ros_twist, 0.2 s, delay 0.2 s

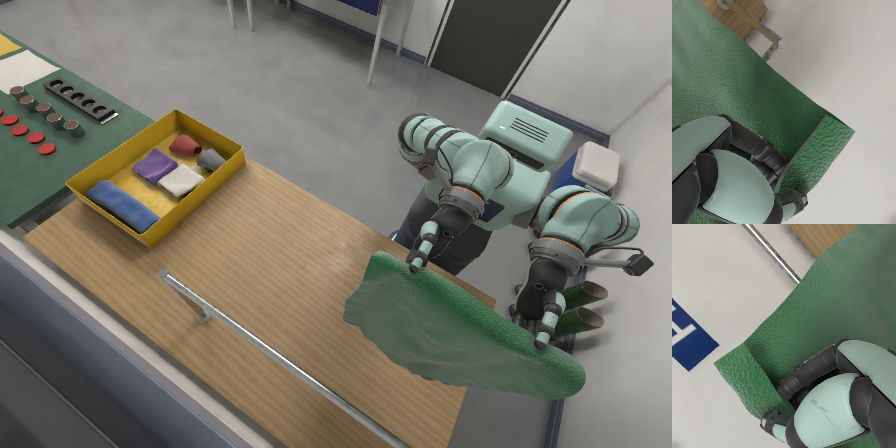R 692 -86 1451, 95 -1 31, 31 0 -95, 0, tips 14 36 103, 18 48 105, 3 46 104. L 694 86 1451, 95 -1 31, -31 0 95, 1, tips 14 -35 102, 17 -49 105, 4 -48 104. Base. Camera 911 -119 1832, -48 -21 -85, -53 84 10

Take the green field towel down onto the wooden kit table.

right_twist: {linear: {x: 0.082, y: 0.000, z: -0.111}, angular: {x: 0.00, y: 0.00, z: 0.00}}
right_gripper: {position: 0.000}
right_thumb: {thumb_x: 0.000, thumb_y: 0.000, thumb_z: 0.000}
right_index: {index_x: 0.000, index_y: 0.000, index_z: 0.000}
right_middle: {middle_x: 0.000, middle_y: 0.000, middle_z: 0.000}
left_twist: {linear: {x: 0.081, y: 0.001, z: -0.112}, angular: {x: 0.02, y: 0.01, z: 0.00}}
left_gripper: {position: 0.000}
left_thumb: {thumb_x: 0.000, thumb_y: 0.000, thumb_z: 0.000}
left_index: {index_x: 0.000, index_y: 0.000, index_z: 0.000}
left_middle: {middle_x: 0.000, middle_y: 0.000, middle_z: 0.000}
cmd_vel: {linear: {x: 0.000, y: 0.000}, angular: {z: 0.00}}
